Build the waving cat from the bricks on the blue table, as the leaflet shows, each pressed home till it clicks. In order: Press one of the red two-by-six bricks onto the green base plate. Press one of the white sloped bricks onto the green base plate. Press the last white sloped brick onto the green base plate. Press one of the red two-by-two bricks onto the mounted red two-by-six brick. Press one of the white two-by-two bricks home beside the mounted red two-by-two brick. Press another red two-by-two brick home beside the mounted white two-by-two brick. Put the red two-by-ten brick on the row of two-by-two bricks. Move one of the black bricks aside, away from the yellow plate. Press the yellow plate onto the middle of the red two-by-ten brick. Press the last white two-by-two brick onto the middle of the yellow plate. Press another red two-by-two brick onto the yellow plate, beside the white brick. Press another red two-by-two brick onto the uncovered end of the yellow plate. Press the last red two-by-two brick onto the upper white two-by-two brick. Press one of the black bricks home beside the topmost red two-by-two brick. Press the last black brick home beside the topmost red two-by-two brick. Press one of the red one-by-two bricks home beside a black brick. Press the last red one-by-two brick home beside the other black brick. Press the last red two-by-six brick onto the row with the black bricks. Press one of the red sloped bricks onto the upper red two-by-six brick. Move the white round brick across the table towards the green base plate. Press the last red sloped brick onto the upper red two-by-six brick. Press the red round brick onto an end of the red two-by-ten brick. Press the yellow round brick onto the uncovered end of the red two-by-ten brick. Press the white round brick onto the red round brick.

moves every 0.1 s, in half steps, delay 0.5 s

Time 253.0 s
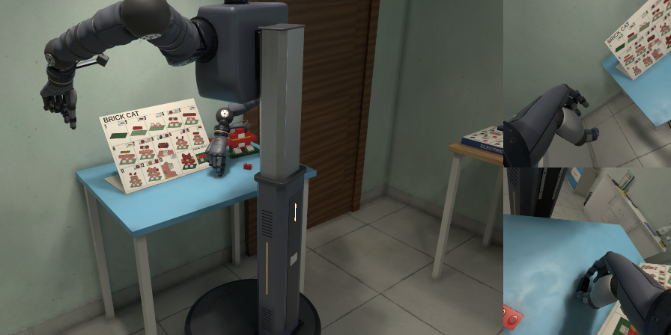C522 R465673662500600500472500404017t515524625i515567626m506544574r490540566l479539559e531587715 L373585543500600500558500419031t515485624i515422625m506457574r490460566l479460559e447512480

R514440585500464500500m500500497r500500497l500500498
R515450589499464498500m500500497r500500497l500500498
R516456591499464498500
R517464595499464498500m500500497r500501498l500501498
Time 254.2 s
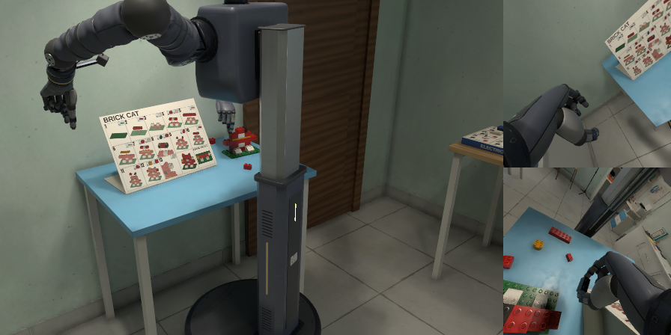C522 R473642707499600499534500406016t515525624i515566625m507544564r490541558l479540552e534565726 L373585543500600500558500419031t515485624i515422625m506457574r490460566l479460559e447512480

R502506508
hold
hold
R499510496500502500500t501514497i502487497r500501500
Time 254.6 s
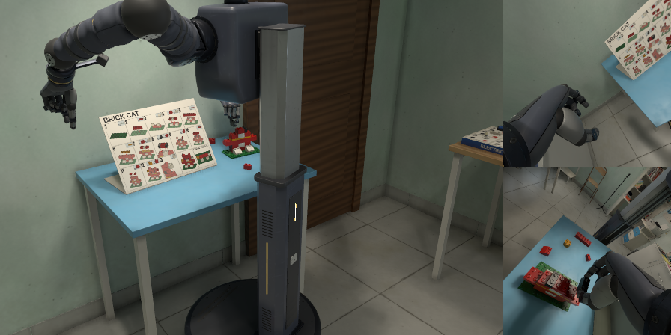C522 R476642725500600499552500415016t515525624i515566625m507545563r490542556l478542551e530565728 L373585543500600500558500419031t515485624i515422625m506457574r490460566l479460559e447512480

R501520496500504500500t502517496i503484495
R504524499i503483495
R502524501t501518496e494504500
R502520501
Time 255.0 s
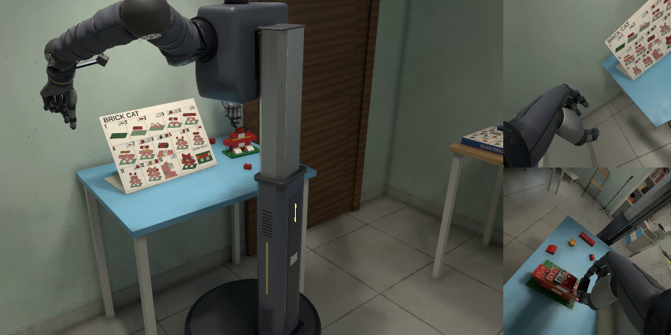C522 R477643727500600500553500415016t515525624i515566625m507545563r490542556l478542551e529565728 L373585543500600500558500419031t515485624i515422625m506457574r490460566l479460559e447512480

R502514501
R502510501
R502508499
hold
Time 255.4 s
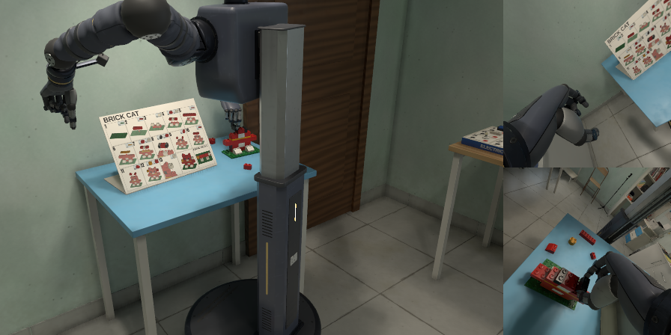C522 R477647726500600500552500414016t515525624i516566625m507545563r490543556l478542551e529567727 L373585543500600500558500419031t515485624i515422625m506457574r490460566l479460559e447512480

R500502500
hold
hold
R499502498
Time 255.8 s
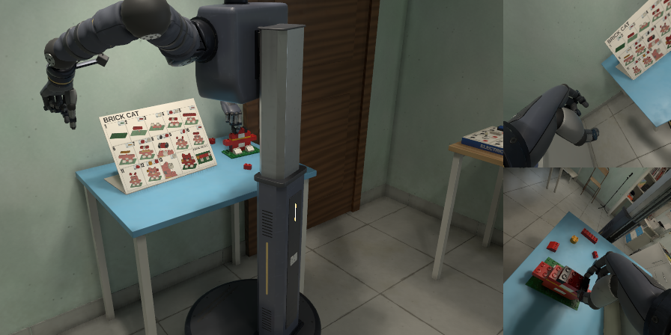C522 R477650727500600500552500414015t515525624i516566625m507545563r490543556l478542551e528568727 L373585543500600500558500419031t515485624i515422625m506457574r490460566l479460559e447512480

R501504496500498500500
R499504496
R498504499t503518495
R500504500
R502504501
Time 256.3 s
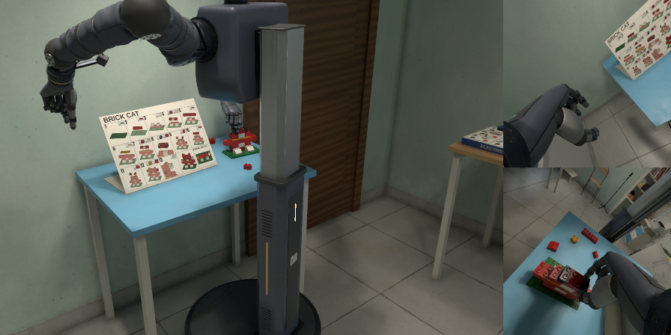C522 R477650727500600500552500414016t515525624i516566625m507545563r490543556l478542551e528568727 L373585543500600500558500419031t515485624i515422625m506457574r490460566l479460559e447512480

R502508499
R500512500
R500516500
R500516500
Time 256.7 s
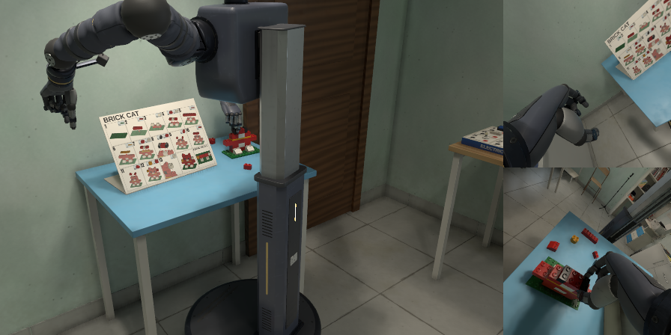C522 R477651726500600500552500415015t515525624i516566625m507545563r490543556l478542551e527568727 L373585543500600500558500419031t515485624i515422625m506457574r490460566l479460559e447512480

hold
hold
R500510500
R502506499
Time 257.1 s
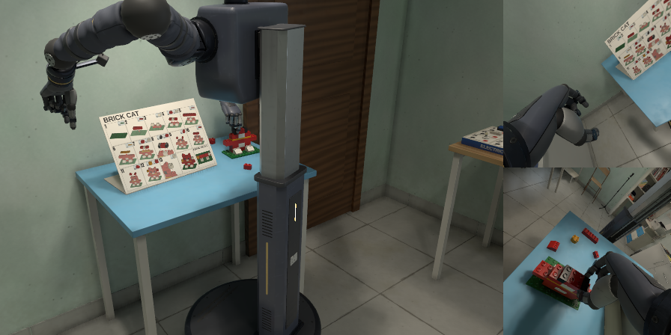C522 R477651726500600500552500415015t516525624i516566625m507545563r490543556l478542551e527568727 L373585543500600500558500419031t515485624i515422625m506457574r490460566l479460559e447512480

hold
hold
hold
R500504500t501509498i501492498
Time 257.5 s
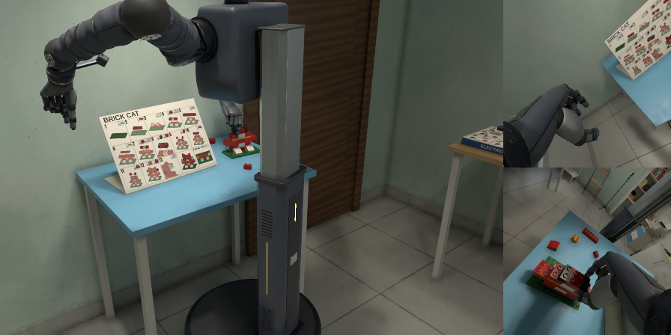C522 R477652726500600500552500415015t516525624i516566625m507545563r490543556l478542551e527569727 L373586543500600500558500419031t515485624i515422625m506457574r490460566l479460559e447512480

R500502500t500501500i500500501
R500502500t500499500i500502500
R500500500t500498500i500503500
Rt500496500i500503499
R500496500t500492500i500508500m500499503r500499502l500499501
R498476501500504500500t500492500i500509500m500499507r500498504l501497503
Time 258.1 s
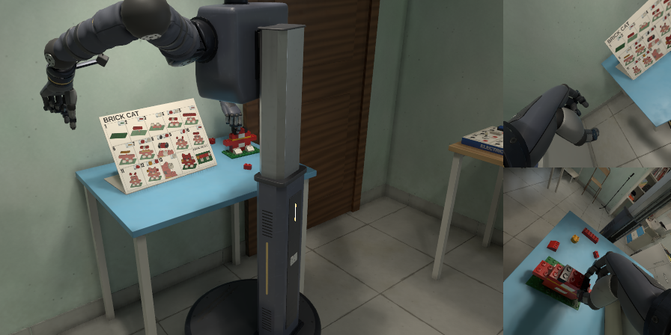C522 R477651726500600500553500415016t516525624i516566625m507545563r490543556l478542551e527568727 L373586543500600500558500419031t515485624i515422625m506457574r490460566l479460559e447512480

R495458504499512502500m500498507r500499503l500499504
R482462511497522503500t499498500i499504500m500499507r500499506l500499503
R470478519497532505500m500500505r500499505l500499506
R460494522497536505500r500499505
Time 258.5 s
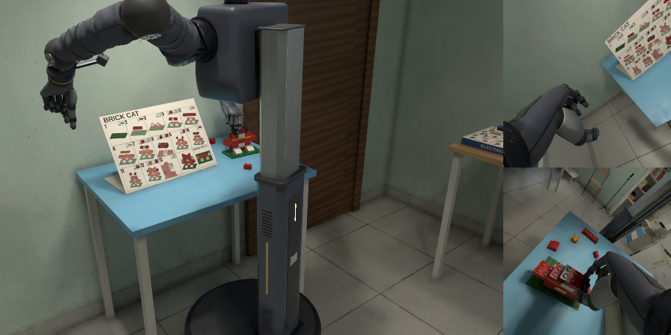C522 R477651726500600500553500415020t516522624i516569625m507545563r490543556l478542551e527568727 L373585543500600500558500419031t515485624i515422625m506457574r490460566l479460559e447512480

R459502522497538505500r500500502
R457504523500538506500r500500502l501500501
R461506524500536506500
R460510522500536506500m500500501
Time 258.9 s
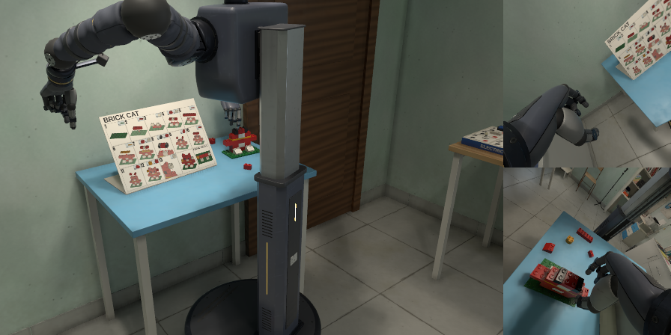C522 R475645727498600499545500411031t515515624i516578625m507543570r490541560l478540554e529566727 L373585543500600500558500419031t515485624i515422625m506457574r490460566l479460559e447512480

R462512521500536508500
R460512522500536508500e492502500
R460514522502536506500e493504498
R460514522502538506500e495510495
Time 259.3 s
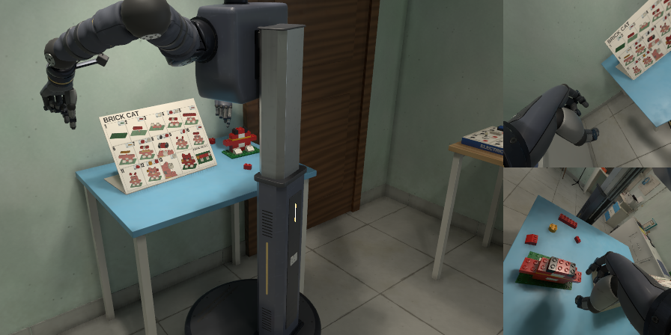C522 R466644732494600499518500402032t515515624i515579625m507544574r490540565l478539559e526568727 L373585543500600500558500419031t515485624i515422625m506457574r490460566l479460559e447512480

R462516519502538508500
R464518521504536507500
R464520521504536507500
R466524518504536505500
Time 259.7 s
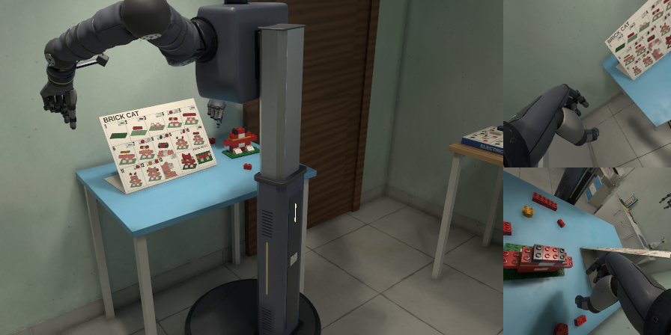C522 R457647737489599500491499400032t515515624i515579625m507544574r490540566l479539559e524570727 L373585543500600500558500419031t515485624i515422625m506457574r490460566l479460559e447512480

R465526516504536505500
R465526516504536507500
R469530515504536507500
R471534515504536505500
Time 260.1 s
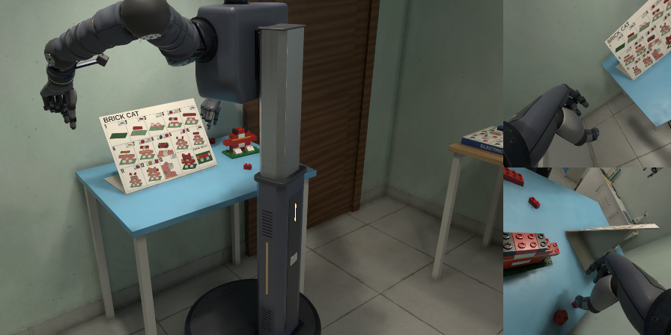C522 R449650742486599506463500407032t515515624i515579625m507544574r490540566l479539559e522572726 L373585543500600500558500419031t515485624i515422625m506457574r490460566l479460559e447512480

R475534513505534505500
R480536510505526503500
R487536506502516501500
R494524502
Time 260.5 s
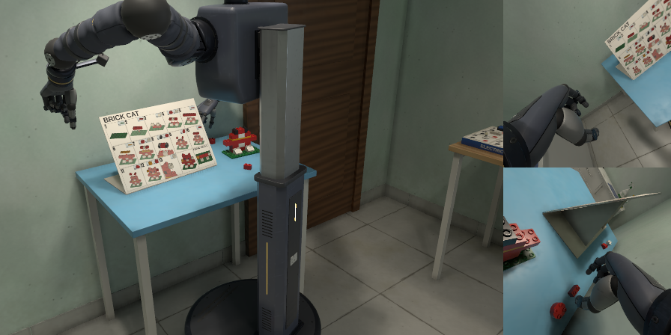C522 R441656746484598512439500421032t515515624i515579625m507544574r490540566l479539559e521576724 L373585543500600500558500419031t515485624i515422625m506457574r490460566l479460559e447512480

R498508501502502501500
Re501494504
R502498499500500500500
hold
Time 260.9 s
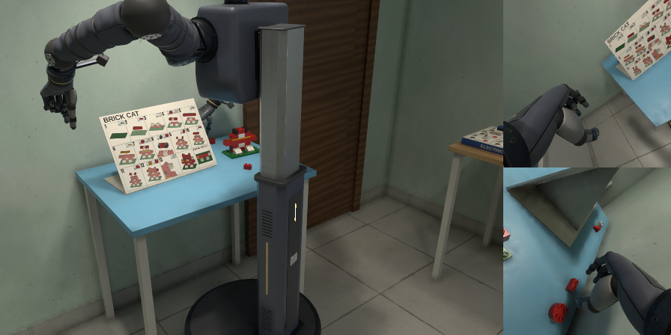C522 R436663749485597519422500438032t515515624i515579625m507544574r490540566l479539559e519580721 L373585543500600500558500419031t515485624i515422625m506457574r490460566l479460559e447512480

R500502500t500504500i500496500
R499512498t500505500i500495500
R499522498t500505500i500495500
R499528498t500504500i500495500
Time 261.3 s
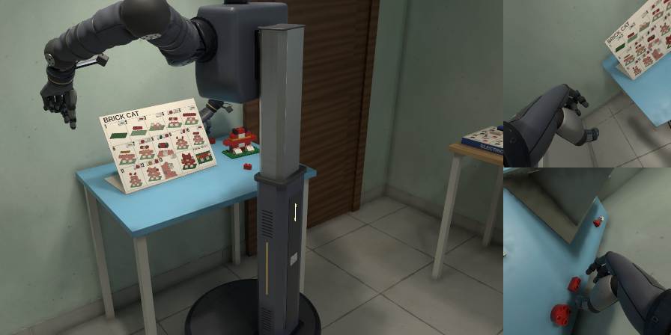C522 R435667749485597520420500440032t515515624i515579625m507544574r490540566l479539559e518582721 L373585543500600500558500419031t515485624i515422625m506457574r490460566l479460559e447512480

R499528498t500504500i500495500
R500522500t500504500i500495500
R500514500t500504500i500495500
Rt500505500i500495500
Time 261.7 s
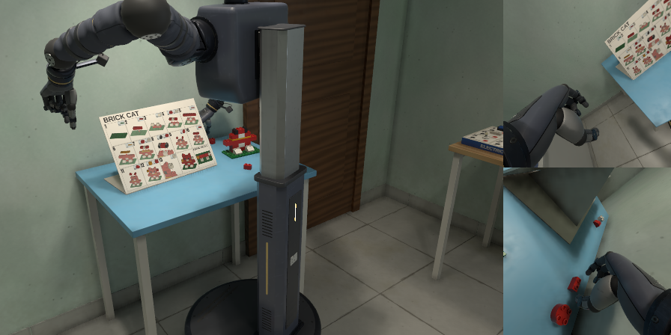C522 R435667749485597520420500440028t515517624i515576625m507544574r490540566l479539559e517582721 L373585543500600500558500419031t515485624i515422625m506457574r490460566l479460559e447512480

Rt500505500i500494500
Rt500502499i500497499
R500496500t500506498i501493498m500500498r500500498l500500499
R502472499500504500500t501511497i502489497m500500497r500500497l500500497
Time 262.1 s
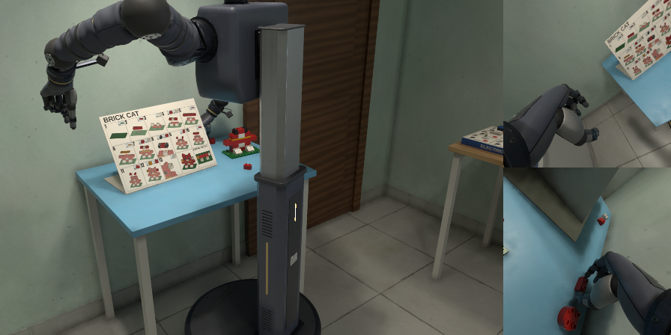C522 R435673749485597520420500440020t515522625i515570625m507544574r490540566l479539559e514585718 L373585543500600500558500419031t515485624i515422625m506457574r490460566l479460559e447512480

R504448501500508500500t501512497i502489497l501500497
R512442499500520500500m500500497r500500497
R521450494500532500500t501512498m500500497r500500497l501501497
R531458491500536500500i501489497m500500497e560446522
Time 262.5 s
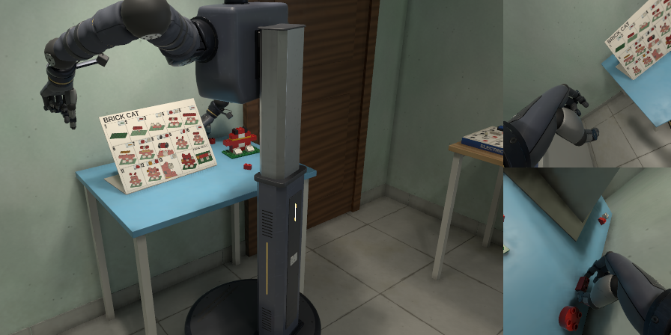C522 R435674749485597520420500440017t515524625i515567626m507544574r490540566l479539559e514586718 L373585543500600500558500419031t515485624i515422625m506457574r490460566l479460559e447512480

R535462490500538500500m500500497r500500497l500500498
R537466490498538501500m500500497r500500497l500500498
R538468487498538501500
R540470487498538501500m500500497r500501498l500501498e552474493
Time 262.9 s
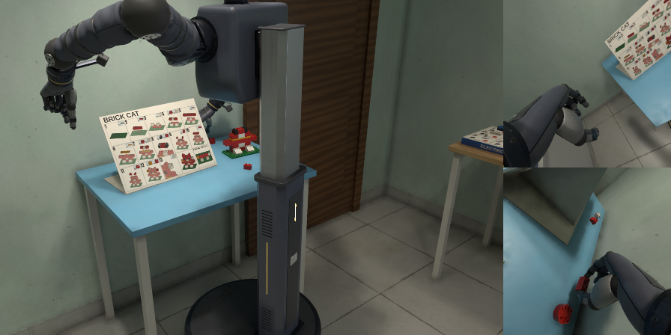C522 R436664749488597522414501450015t515525624i515566625m507544571r490540562l479539556e522580721 L373585543500600500558500419031t515485624i515422625m506457574r490460566l479460559e447512480

R540472488498540501500
R543474490500540500500
R543474490500540500500m500501498r499501499l500501499
R543478490500538500500
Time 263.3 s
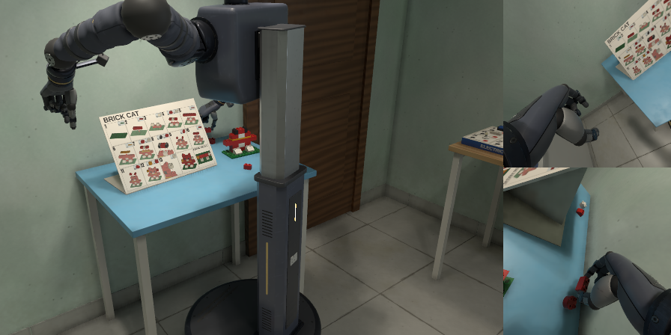C522 R444656747494597524403501475015t515525624i515566625m507544567r490540559l479540553e534568725 L373585543500600500558500419031t515485624i515422625m506457574r490460566l479460559e447513480

R543478492500538500500
R545480491500540500500r500501499l500501500
R547482489500540500500
R547484489500538500500
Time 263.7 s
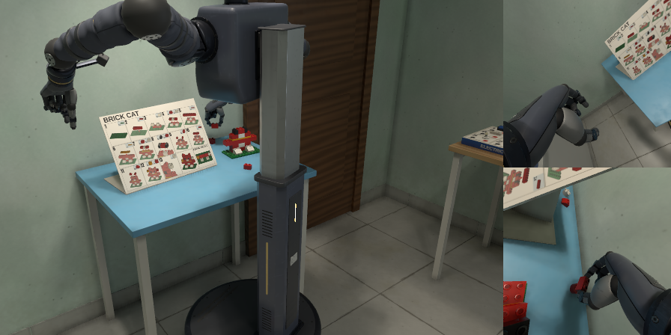C522 R454649744501597525400500504015t515525624i515566625m507544564r491541557l479540552e545563723 L373585543500600500558500419031t515485624i515422625m506457574r490460566l479460559e447513480

R547486489500538500500
R547488489500538500500
R549490488500538500500
R549492490500538500500
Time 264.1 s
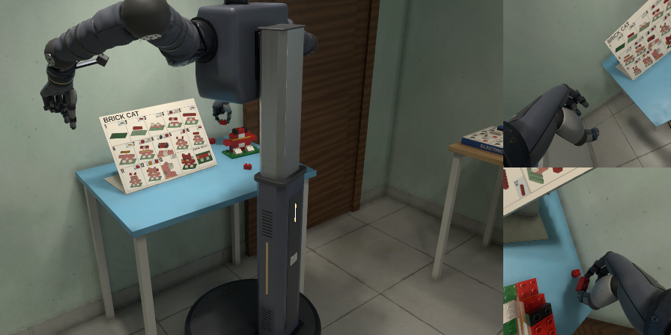C522 R464645742508597523405500533016t515525624i515566625m507545563r490542556l478542551e552559721 L373585543500600500558500419031t515485624i515422625m506457574r490460566l479460559e447513480

R549494490500538500500
R549496488499538498500
R549500488499536498500
R541512490498526501500
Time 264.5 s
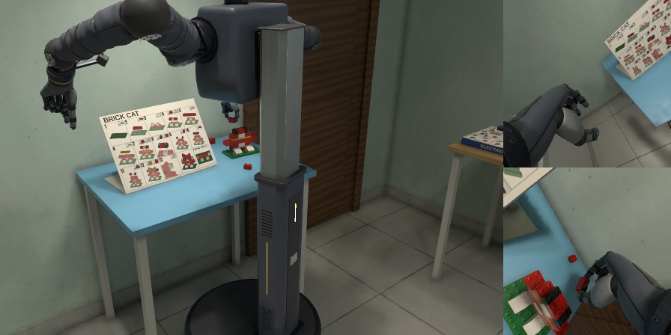C522 R474642739514597520418500558016t515525624i515566625m507545563r490542556l478542551e556552721 L373585543500600500558500419031t515485624i515422625m506457574r490460566l479460559e447513480

R531520493500514500500
R518514497499506498500
R508506498499502498500
hold
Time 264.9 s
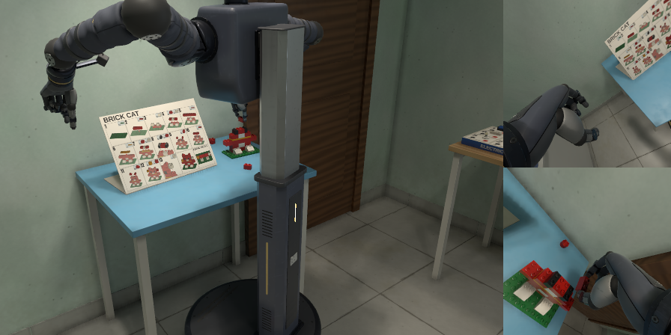C522 R485640737519597516438500579016t515525624i515566625m507545563r490542556l478542551e557547721 L373585543500600500558500419031t515485624i515422625m506457574r490460566l479460559e447513480

hold
R496508501t501514497i502487497r500501500
R494518502t502517495i503484495
R494524500
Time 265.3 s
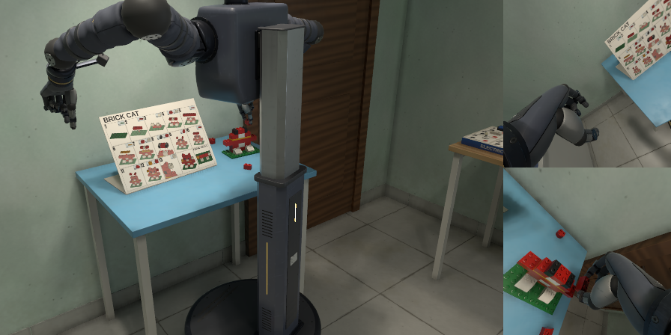C522 R491643735521597513446500584016t515525624i515566625m507545563r490542556l478542551e558547721 L373585543500600500558500419031t515485624i515422625m506457574r490460566l479460559e447513480

R498524499t502518495i503482495
R498520499
R498516499
R498510499
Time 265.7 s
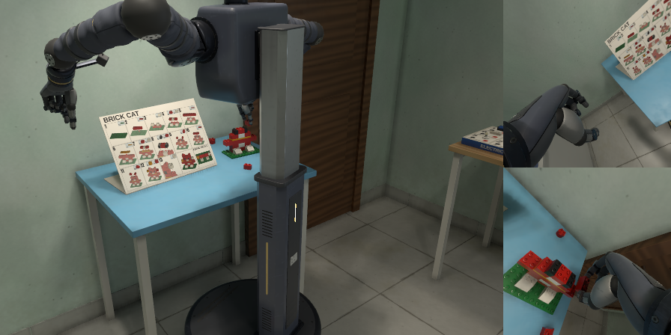C522 R491645735521597513446500584016t515525624i515567625m507545563r490543556l478542551e558548721 L373585543500600500558500419031t515485624i515422625m506457574r490460566l479460559e447513480

R499508498
hold
hold
hold
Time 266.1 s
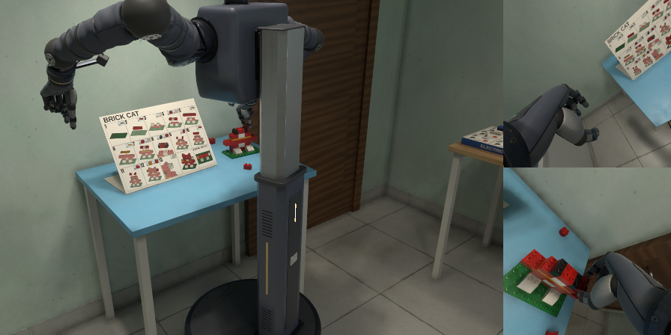C522 R490649735521597513446500584015t515525624i516566625m507545563r490543556l478542551e558554719 L373585543500600500558500419031t515485624i515422625m506457574r490460566l479460559e447513480

R500502500500496500500
R500504500500492500500
R501504502500492500500
R501504504500494500500
hold
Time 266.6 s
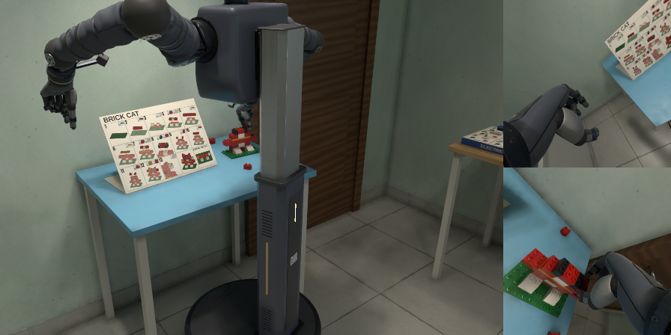C522 R490651735521597513446500584015t515526624i515566626m507545563r490543556l478542551e558556719 L373585543500600500558500419031t515485624i515422625m506457574r490460566l479460559e447513480

hold
R501502502
R498504501
R499508502
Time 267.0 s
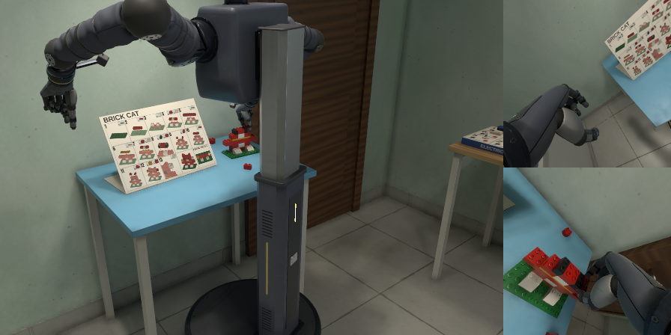C522 R490651735520597514443500582015t515525624i515566625m507545563r490543556l478542551e558555719 L373585543500600500558500419031t515485624i515422625m506457574r490460566l479460559e447513480

R501512502
R501514504
R503514503
R503514503
hold
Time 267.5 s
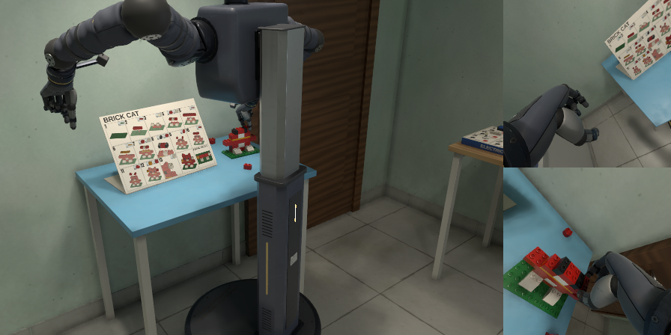C522 R490651735520597515442500581015t516525624i515566625m507545563r490543556l478542551e558555719 L373585543500600500558500419031t515485624i515422625m506457574r490460566l479460559e447513480

R502510501
R501506502
hold
hold
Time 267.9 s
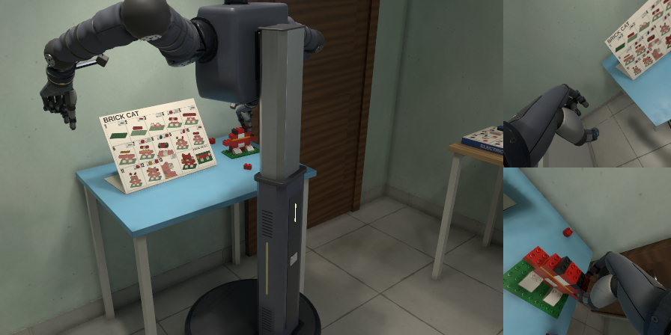C522 R490652735520597515442499581015t515525624i515566625m507545563r490543556l478542551e558556718 L373586543500600500558500419031t515485624i515422625m506457574r490460566l479460559e447513480

hold
R501504502t500509498i501491498
R501502502t500499500i500499500
R501502502t500498500i500501500
R502500501t500498500i500503500
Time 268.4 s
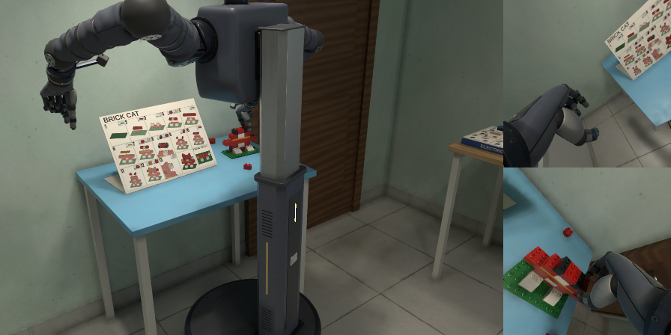C522 R490652735520597515442500581015t515525624i515566625m507545563r490543556l478542551e558555719 L373586543500600500558500419031t515485624i515422625m506457574r490460566l479460559e447513480

Rt500497500i500504500
R500494500t500492500i500509500m500499503r500499502l500499501
R500472492499496502500i500510500m500499506r500498504l501498505
R500452479497492503500i500507500r500499503l500499503
R503462445495484505500m499500506r500499507l501498505
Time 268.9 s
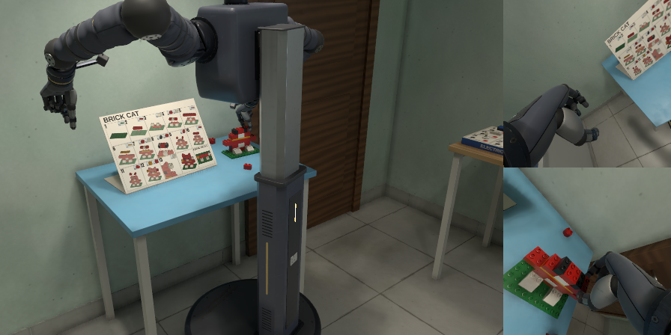C522 R490652735520597514442500581019t515523624i515567626m507545563r490543556l478542551e558555719 L373585543500600500558500419031t515485624i515422625m506457574r490460566l479460559e447513480

R504486412494476508500m499500506r500499505l500499504
R504504397492472509500r500499505
R506514396490470509500l500500502
R504522397490470507500
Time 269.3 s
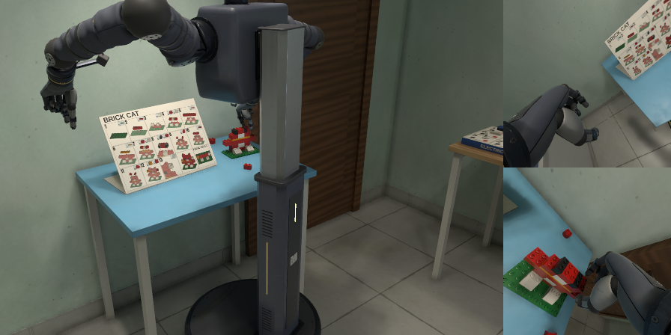C522 R490648734519597514440500580030t515516624i515577626m507544567r490541559l478540554e558552719 L373585543500600500558500419031t515485624i515422625m506457574r490460566l479460559e447513480

R502528399490472507500l501500501
R504534403490472507500
R505542407490472507500
R504554413489472505500
